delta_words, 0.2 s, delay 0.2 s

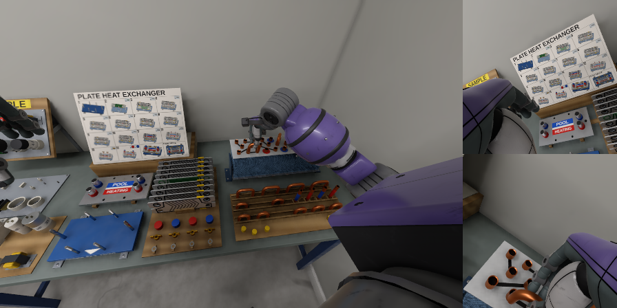R 87 382 457, 0 100 1, -13 -1 99, 8, tips 15 33 124, 24 56 125, 6 55 126, -10 42 56. L -322 165 179, 0 100 0, 45 0 -89, 96, tips 15 12 123, 21 -106 124, 4 -106 125, -13 -107 122. Base. Head -27 44. Camera 609, 0 70 72, 100 0 0

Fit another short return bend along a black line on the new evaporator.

R left 2 away 12 tipaway 0 close 8t501511497i499495498m499495498r500500500 L right 0 tipaway 0 B500500500
